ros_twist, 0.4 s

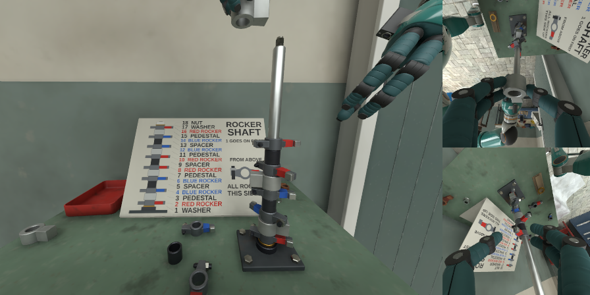R 424 -204 279, 12 56 -82, -89 42 16, 43, tips 0 -30 145, 12 29 146, -12 30 146. L 454 -29 433, -8 -51 -85, 99 -14 -1, 28, tips 0 22 145, 12 -23 146, -12 -23 146. Base. Head 0 11. Camera 188 0 262, 98 0 -19, 0 -100 0

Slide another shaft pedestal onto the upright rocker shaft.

right_twist: {linear: {x: 0.000, y: 0.000, z: 0.000}, angular: {x: 0.00, y: 0.00, z: 0.00}}
right_gripper: {position: 0.043}
right_thumb: {thumb_x: 0.000, thumb_y: 0.000, thumb_z: 0.000}
right_index: {index_x: 0.000, index_y: 0.000, index_z: 0.000}
right_middle: {middle_x: 0.000, middle_y: 0.000, middle_z: 0.000}
left_twist: {linear: {x: -0.013, y: -0.134, z: -0.003}, angular: {x: 0.00, y: -0.01, z: 0.28}}
left_gripper: {position: 0.013}
left_thumb: {thumb_x: 0.000, thumb_y: 0.000, thumb_z: 0.000}
left_index: {index_x: 0.000, index_y: 0.000, index_z: 0.000}
left_middle: {middle_x: 0.000, middle_y: 0.003, middle_z: -0.003}
cmd_vel: {linear: {x: 0.000, y: 0.000}, angular: {z: 0.000}}
head: {pan: 0.00, tilt: 0.00}
